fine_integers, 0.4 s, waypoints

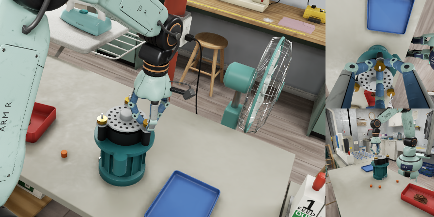R 375 -232 219, 0 -1 -100, -68 74 -1, 21, tips 0 -17 147, 16 10 147, -17 10 146. Base. Camera -286 -227 733, 82 -4 -58, 4 -99 13
37485,-23238,21874,-11386,29265,-137,2082,0,-1724,14652,1621,970,14683,-1653,955,14633,0,0,0

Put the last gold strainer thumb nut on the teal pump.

37496,-23199,21543,-11387,29268,-133,625,0,-808,14216,493,286,14094,-519,292,14069,0,16,3
